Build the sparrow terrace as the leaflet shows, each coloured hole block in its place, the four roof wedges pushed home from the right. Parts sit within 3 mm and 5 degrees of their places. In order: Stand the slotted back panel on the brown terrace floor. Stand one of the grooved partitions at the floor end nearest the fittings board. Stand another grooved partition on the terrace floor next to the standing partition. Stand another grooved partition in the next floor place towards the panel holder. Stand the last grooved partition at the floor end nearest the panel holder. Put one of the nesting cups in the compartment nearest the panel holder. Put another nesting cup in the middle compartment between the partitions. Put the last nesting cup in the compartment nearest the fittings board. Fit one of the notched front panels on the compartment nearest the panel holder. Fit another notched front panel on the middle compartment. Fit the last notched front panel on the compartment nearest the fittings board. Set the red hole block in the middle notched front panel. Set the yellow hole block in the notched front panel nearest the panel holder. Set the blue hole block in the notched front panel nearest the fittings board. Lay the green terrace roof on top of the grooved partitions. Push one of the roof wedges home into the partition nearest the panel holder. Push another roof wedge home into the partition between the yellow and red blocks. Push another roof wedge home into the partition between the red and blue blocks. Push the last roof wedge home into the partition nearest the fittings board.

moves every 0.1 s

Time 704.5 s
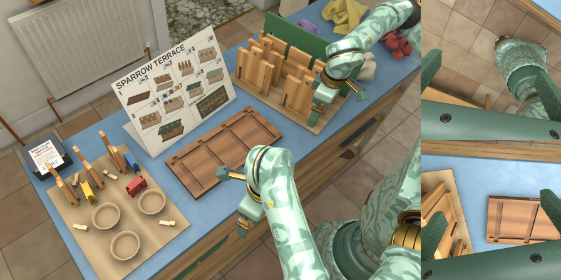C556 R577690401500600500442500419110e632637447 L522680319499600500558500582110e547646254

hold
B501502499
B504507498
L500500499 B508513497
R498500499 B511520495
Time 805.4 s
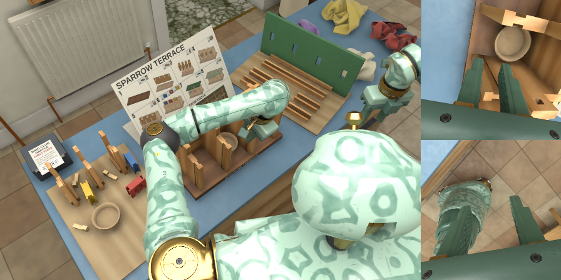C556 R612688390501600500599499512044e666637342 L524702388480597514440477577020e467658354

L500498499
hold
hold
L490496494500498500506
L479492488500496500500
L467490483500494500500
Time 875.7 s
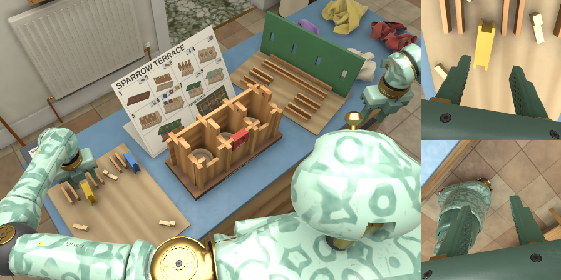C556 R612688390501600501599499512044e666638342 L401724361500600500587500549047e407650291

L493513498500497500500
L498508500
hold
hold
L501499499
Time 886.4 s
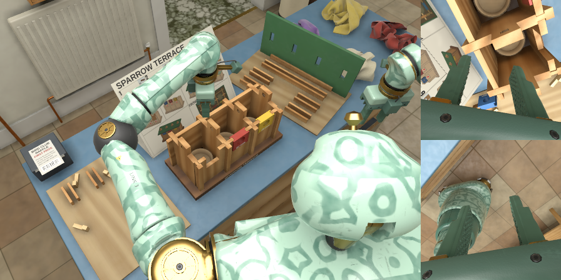C556 R612688390501600500599499512044e666638342 L490685400500600502499502400047e446645347

L449516488499521501500
L450519489499521500500
L451522489500520500500
L453525489500520501500
L454527489500520501500e482526476
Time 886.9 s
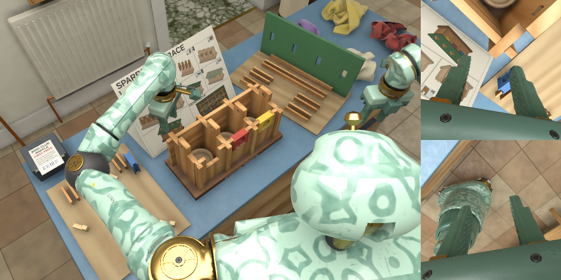C556 R612688390501600500599499512044e666638342 L464696395500600501461501408047e430656334

L455528490500520500500
L455529490500520500500
L455529490500520501500
L456528491500520501500
L459528491500519501500
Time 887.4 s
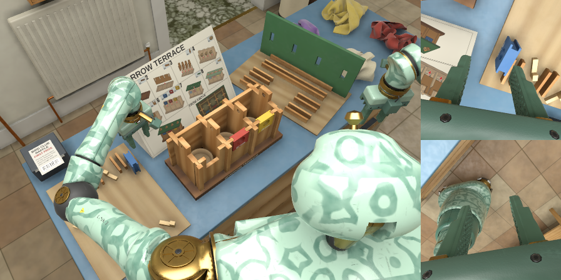C556 R612688390501600500599499512044e666637342 L440712390500600500430500428047e422668322

L464529492500517500500
L474529494500512500500
L485528496501507501500
L494523499501504501500
L499516500
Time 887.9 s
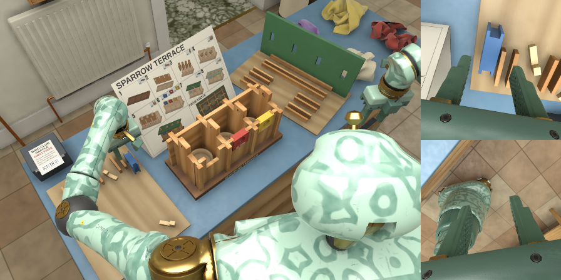C556 R612688390501600501599499512044e666637342 L429727388500600501419500441047e422675316

L500508500
hold
hold
hold
L501507499
L501516499
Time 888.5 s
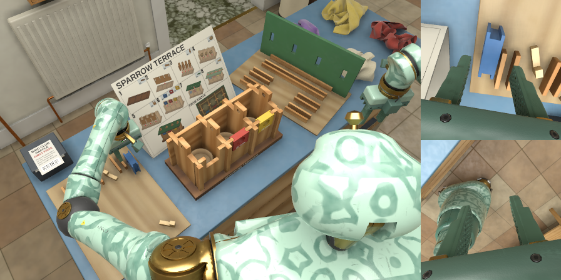C556 R612688390501600501599499512044e666637342 L430729388500600501419500441047e422677316

L501521500
L500521500500499500500
L501517499
L501512499
L500506499
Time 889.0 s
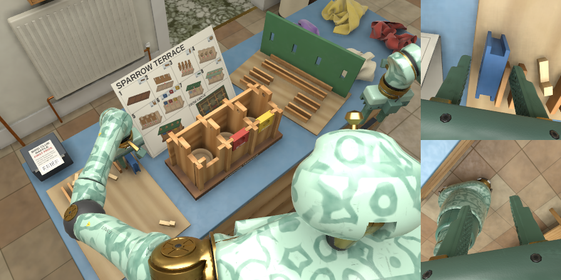C556 R612688390501600500599499512044e666637342 L430739388500600501420500440047e424681315

hold
hold
L500499500500500500460
L500499500500500500460
L500499500500500500465
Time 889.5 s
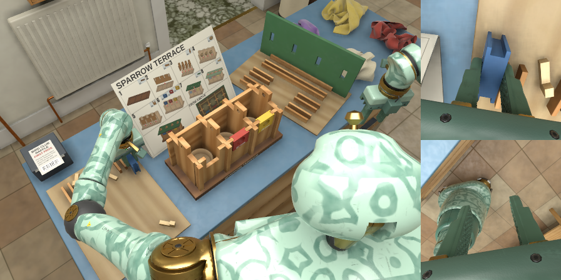C556 R612688390501600500599499512044e666637342 L430739388500600501420500440021e425681316

hold
hold
hold
L502490498500502500500
L506480495500504500500
L514475487500509500500
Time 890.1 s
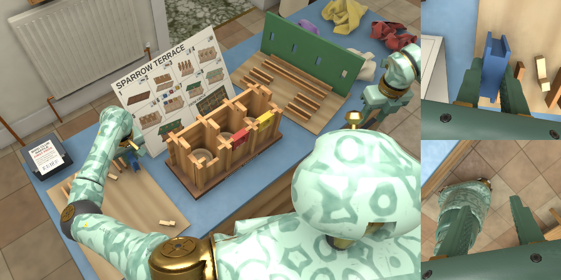C556 R612688390501600500599499512044e666637342 L432734387499600501417500444021e423680315

L521474480500514500500
L525472476499517500500
L527471475499518499500
L527471475499518499500
L527471475499518499500
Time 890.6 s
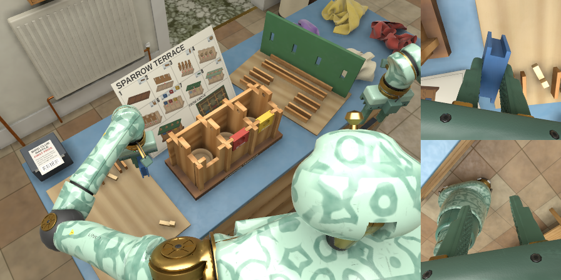C556 R612688390501600500599499512044e666637342 L445719374499600502404500472021e417673308

L527470475499518500500
L527470475499518500500
L528471475499518499500
L527471475499519499500
L527471476499519500500
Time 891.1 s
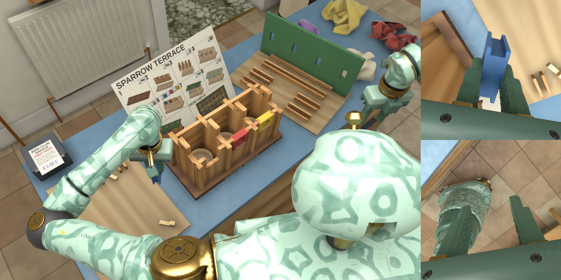C556 R612688390501600500599499512044e666637342 L459703361499600502400499507021e413665306

L527471477499518500500
L528473482499518500500
L528477488499518500500
L528481497499519499500
L529484505499519499500e513490529
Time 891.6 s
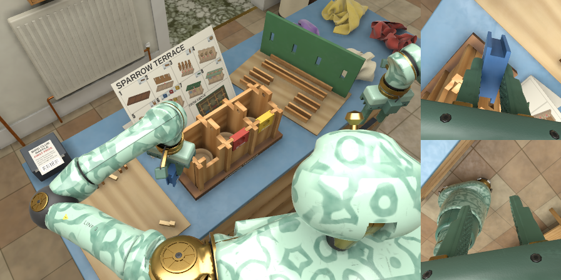C556 R612688390501600501599499512044e666637342 L474691354500600501408499540021e416659315

L529488513500518500500e515487531
L529492520500518500500e520491533
L530495526500518499500e524495533
L530498531500518499500e526498532
L529501534501517500500
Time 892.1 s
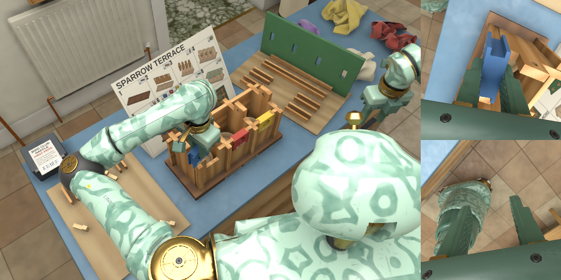C556 R612688390501600501599499512044e666637342 L490688367500600500427500568021e428654333

L527505532501516500500
L520513523501512499500
L511519514501507499500
L504519506501503500500
L501515501
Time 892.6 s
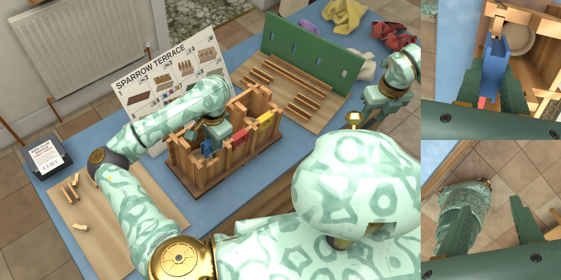C556 R612688390501600501599499512044e666637342 L498696376499600501439499579021e438662341

L500508500
hold
L500500499
L500500499
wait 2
L500502500
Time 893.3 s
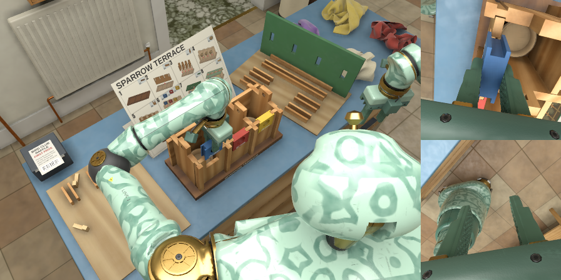C556 R612688390501600500599499512044e666637342 L498697377499600501438499579021e439664340

L500504500500500499500
L500504500
L500504500
L500504500
L500503500
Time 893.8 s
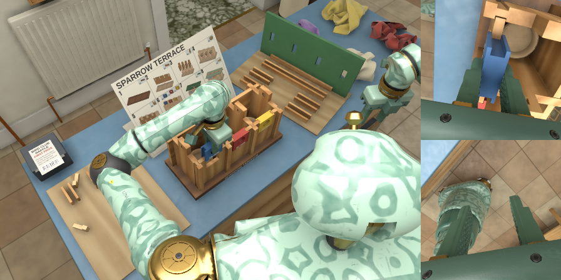C556 R612688390501600500599499512044e666637342 L498700377500600501438500579021e439666340

L500502500
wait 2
L500499499
L500500499
L500507499
L500514500
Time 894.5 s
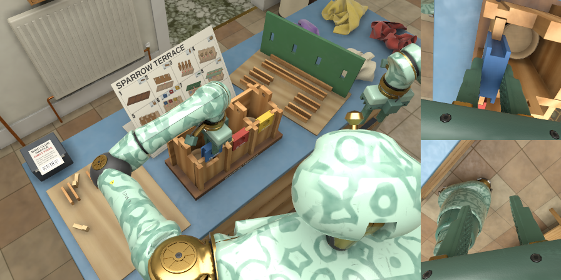C556 R612688390501600501599499512044e666637342 L498702377500600501438500579021e439668339

L500519500
L500520500
L500517499500499500500
L500512499e504514496
L500509500e503511496
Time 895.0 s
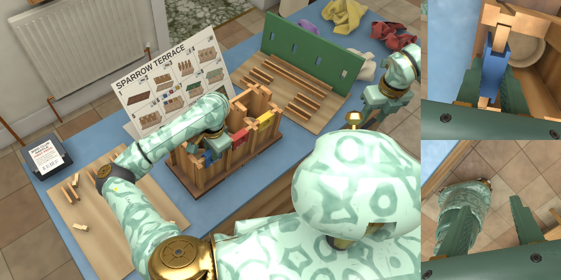C556 R612688390501600500599499512044e666637342 L498711377500600501438500578021e440676337

L500507500
hold
L500501499
L500500499
hold
L500500499500500500523
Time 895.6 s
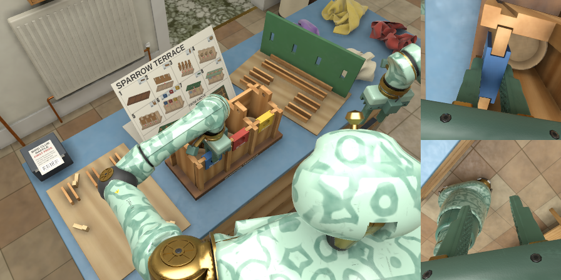C556 R612688390501600500599499512044e666637342 L498713377500600501438500578021e441677336

hold
hold
hold
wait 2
L500490500
L500479500
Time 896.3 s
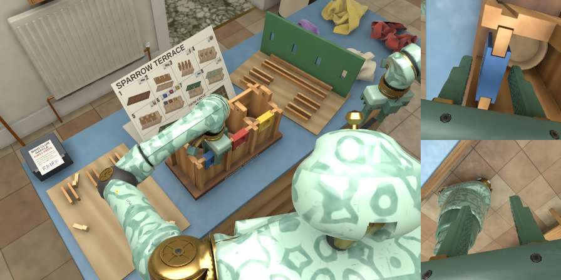C556 R612688390501600500599499512044e666637342 L498711377500600501438500578044e440676336

L497467499
L492460498500499500500
L483457497500498500500
L472460496500497500500
L463466495499496500500e473467483
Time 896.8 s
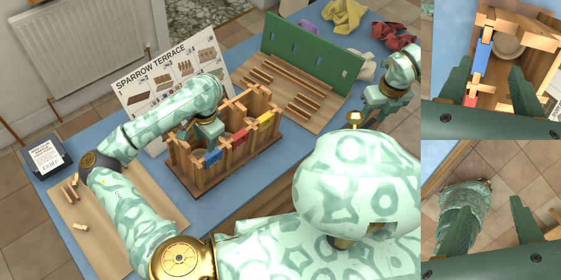C556 R612688390501600500599499512044e666637342 L491691376500600501436499577044e433659337

L457473494499495500500
L453478493500494500500
L452480493500495500500e474480469
L451484493500495501500
L450488493500494501500
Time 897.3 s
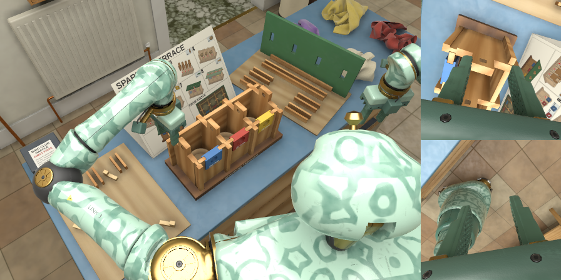C556 R612688390501600501599499512044e666637342 L466679373500600501429499570044e418647322

L449494492499494500500
L448499493499494500500
L449504493500494500500
L450508493500494501500
L451511493500495501500
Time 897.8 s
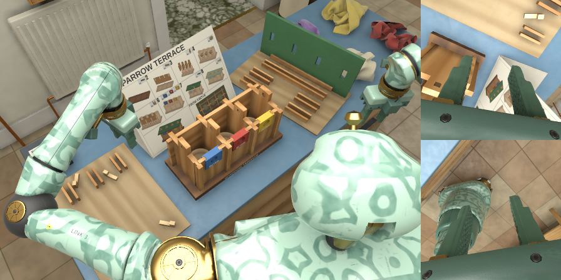C556 R612688390501600500599499512044e666638342 L438680369501600501421500561044e410648306

L454513493500495501500
L459512494500495501500
L466510495500496501500
L474508496
L482506497500498500500
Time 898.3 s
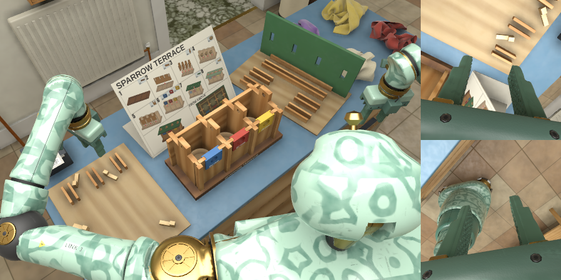C556 R612688390501600501599499512044e666638342 L417686367500600500417500556044e408651297

L490503499
hold
hold
hold
hold
